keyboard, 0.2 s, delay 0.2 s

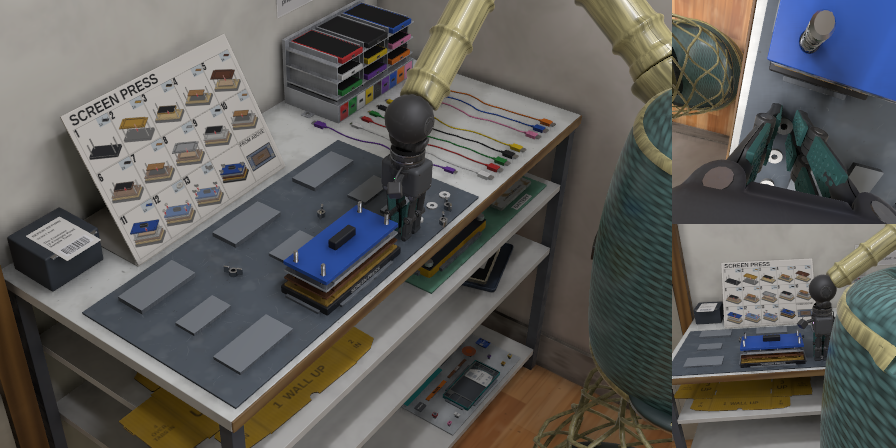R 126 1084 1471, 0 100 0, -79 0 61, 17. Base. Camera 1107, 0 59 81, 100 0 0

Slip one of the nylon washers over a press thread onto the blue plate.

> a4 r41 s5 x17
